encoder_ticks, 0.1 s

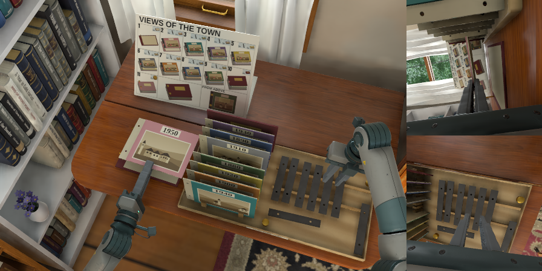R joints -42 75 59 95 -90 105 29, 361 -687 104, 6 15 -99, -56 -81 -16, 27. L joints 21 2 -53 109 -23 -38 -54, 609 -184 73, 80 -60 0, 0 0 -100, 4. Torso joints 573. Base. Camera -27 -204 1305, 48 -12 -87, -32 -94 -4
1574,2899,2723,3124,1024,3240,2372,27,2287,2066,1440,3291,1791,1618,1429,4,573,0,0,2048

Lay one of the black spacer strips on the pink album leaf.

1534,2899,2679,3174,951,3181,2422,27,2279,2066,1442,3282,1783,1633,1433,0,572,0,0,2048
